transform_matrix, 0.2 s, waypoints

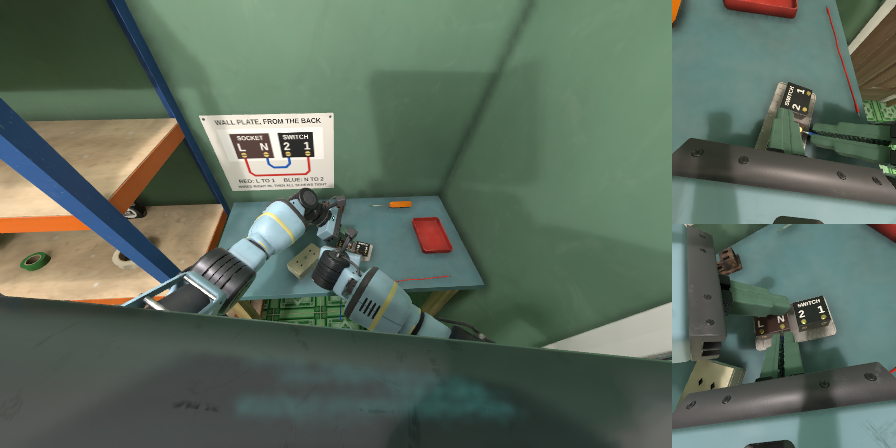R 488 12 841, 71 -16 -69, -21 -98 1, 4. L 540 -1 844, -5 -72 -69, -100 6 0, 0. Base. Head 5 49. Camera 84 7 1441, 65 6 -75, 9 -100 0
right matrix: 0.671 -0.210 0.711 0.488 -0.140 -0.978 -0.156 0.012 0.728 0.005 -0.685 0.841; gripper: 0.004
left matrix: -0.044 -0.998 -0.045 0.540 -0.690 0.063 -0.721 -0.001 0.722 0.000 -0.692 0.844; gripper: 0.000
base: 0.000 0.000 0.000
head: 0.094 0.856

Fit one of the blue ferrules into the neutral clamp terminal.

right matrix: 0.671 -0.196 0.715 0.488 -0.132 -0.981 -0.145 0.012 0.730 0.003 -0.684 0.835; gripper: 0.000
left matrix: -0.036 -0.998 -0.048 0.537 -0.700 0.059 -0.712 0.000 0.713 0.008 -0.701 0.836
